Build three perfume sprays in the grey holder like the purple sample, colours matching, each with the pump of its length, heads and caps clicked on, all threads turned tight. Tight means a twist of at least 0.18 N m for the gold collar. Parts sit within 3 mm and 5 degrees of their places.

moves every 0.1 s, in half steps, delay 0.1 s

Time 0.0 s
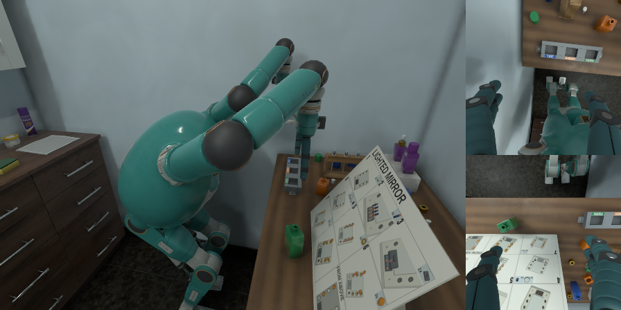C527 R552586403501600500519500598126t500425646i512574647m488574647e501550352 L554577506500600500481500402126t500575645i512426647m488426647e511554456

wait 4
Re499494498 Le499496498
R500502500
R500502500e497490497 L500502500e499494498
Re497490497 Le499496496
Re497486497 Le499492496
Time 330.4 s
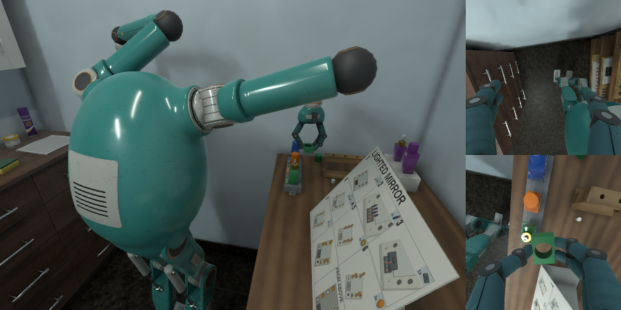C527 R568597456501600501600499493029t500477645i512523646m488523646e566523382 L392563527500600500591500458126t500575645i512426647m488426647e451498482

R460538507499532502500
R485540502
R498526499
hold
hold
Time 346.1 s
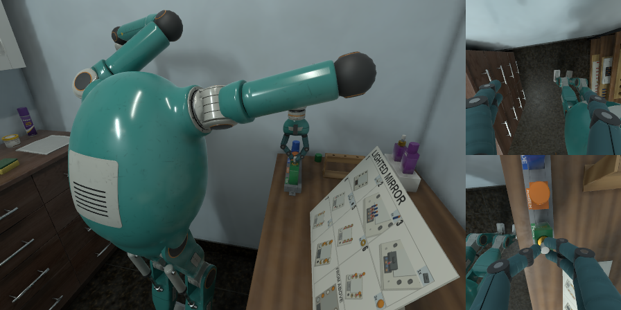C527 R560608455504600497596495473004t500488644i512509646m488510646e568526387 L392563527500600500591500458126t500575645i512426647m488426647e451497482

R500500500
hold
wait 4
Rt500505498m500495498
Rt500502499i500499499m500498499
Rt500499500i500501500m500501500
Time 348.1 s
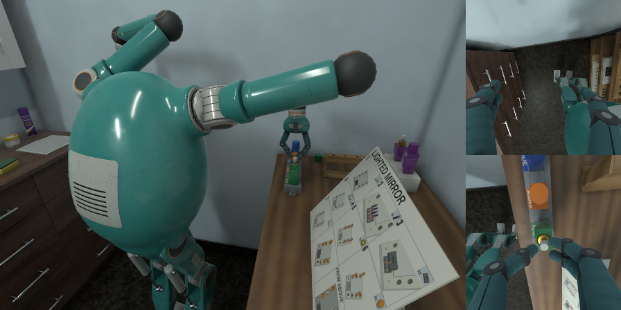C527 R560605455504600497596495472016t500483645i512516646m488516646e568525386 L392563527500600500591500458126t500575645i512426647m488426647e451497482

R523494494505500505500
R523506492505500505500
R516514494
R509514498501500502500
R504512501
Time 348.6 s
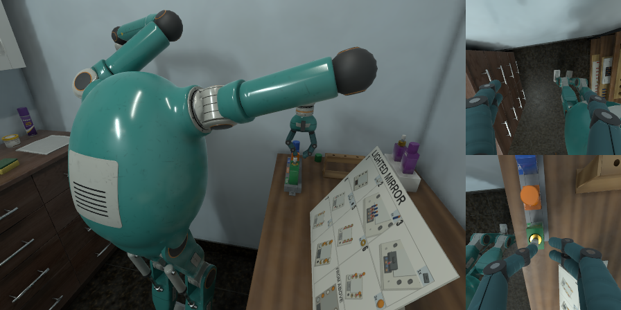C527 R565605454500600500596499472017t500482646i512516646m488516646e566523383 L392563527500600500591500458126t500575645i512426647m488426647e451497482

R502512501
R502514499t500499500
R502518499
R502522499t500497501
Rt500496502
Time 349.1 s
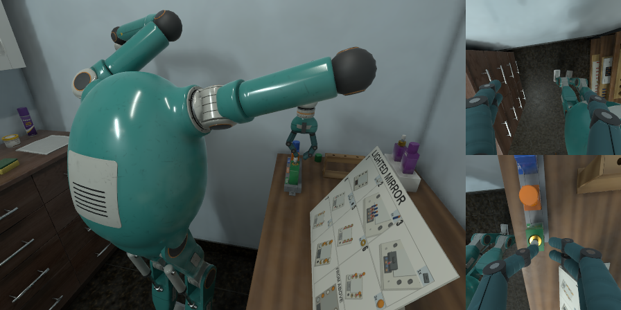C527 R565606454499600501596501473015t500484644i512516646m488516646e566523383 L391563527500600500591500458126t500575645i512426647m488426647e451497482

R504520499t500495503
Rt500494504
hold
Rt500493505
hold
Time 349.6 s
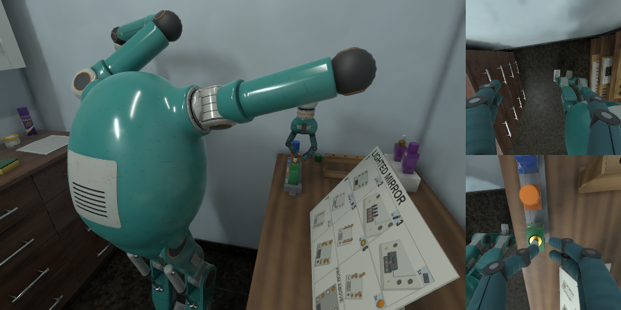C527 R565606454499600501596501473015t500484643i512516646m488516646e566524383 L391563527500600500591500458126t500575645i512426647m488426647e451498482

R504518499t500493505
R504506499t500492504
R504490499t500492504
R507462506499490496500t500493503
R510432517501476496500t500496501i500502501m500502501
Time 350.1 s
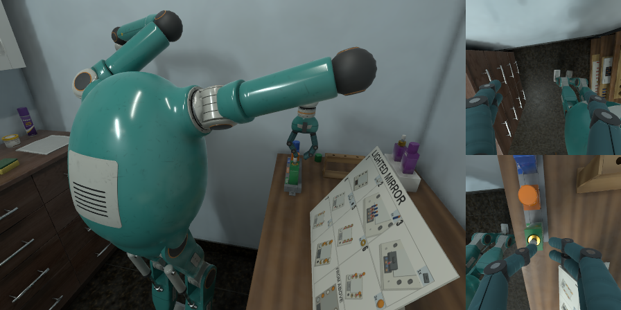C527 R565605454499600500596501473020t500479647i512516646m488516646e566523382 L392563527500600500591500458126t500575645i512426647m488426647e451498482

R521446535503450497500t500494498i500511501m500511501
R535484554503424497500t500494497i500512500m500512500
R542514564501410496500i500510500m500510500
R545524567501406496500
R543526566502406494500
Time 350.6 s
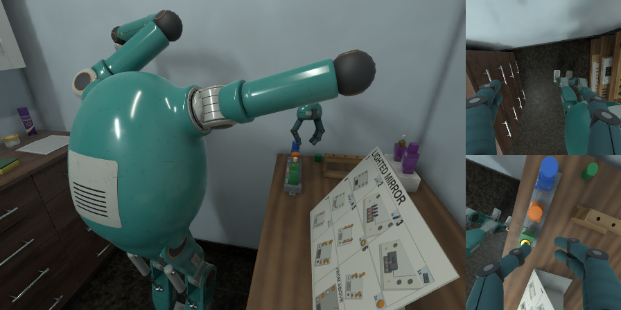C527 R572596464502600502597498524038t500471646i512526647m488526647e569526389 L392563527500600500591500458126t500575645i512426647m488426647e451497482

R541526566502404492500
R541526566500404492500e514526560
R542526564500406492500e510522559
R543524566500406492500
R542526564500404492500
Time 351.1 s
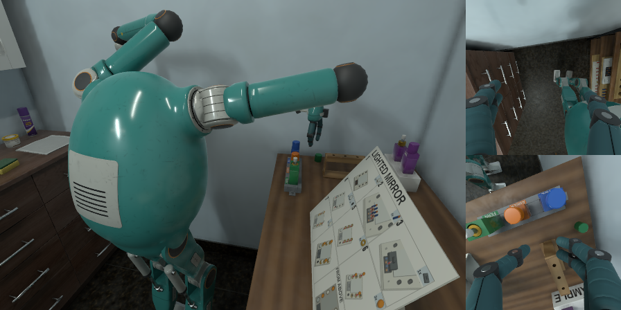C527 R584603482504600505544493590041t500470646i512528647m488528647e574533405 L392563527500600500591500458126t500575645i512426647m488426647e451497482

R541524566499404489500
R542526564499406487500
R542528564497406489500
R542534564497406489500e490530564
R533552553499424489500e490532557
